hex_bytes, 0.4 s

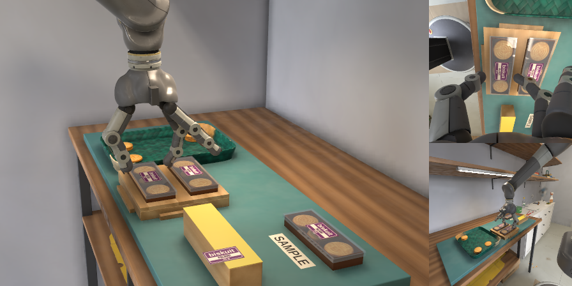R -125 369 979, 0 100 0, 93 0 36, 59, tips 0 -43 176, 30 124 158, 0 39 178, -30 125 157. Base. Camera 467, 0 33 95, 100 0 0

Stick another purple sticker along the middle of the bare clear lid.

8018038188008008009C1800800800800800800800800800800800800800800800
